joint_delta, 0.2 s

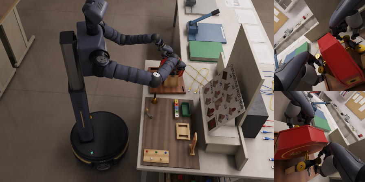R joints 77 21 -92 74 67 -46 22, 646 -15 176, 0 -2 -100, 79 62 -1, 17, tips 15 24 124, 15 69 126, 6 44 68, -10 41 59, -22 41 54. L joints 38 23 -36 96 22 -82 31, 609 144 178, 0 0 -100, -100 9 0, 17, tips 15 -24 125, 15 -69 126, 7 -43 69, -10 -41 61, -22 -40 55. Torso joints 756. Base. Camera 45 -1425 1535, 14 67 -73, 98 -18 2

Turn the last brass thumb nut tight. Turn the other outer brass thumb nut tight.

R484495539432686506172499t500501500i500499500m500500502r500499505l501498504 L501451495490382413645500t500499500i500501500m500499502r500502502l500501501 B500500500
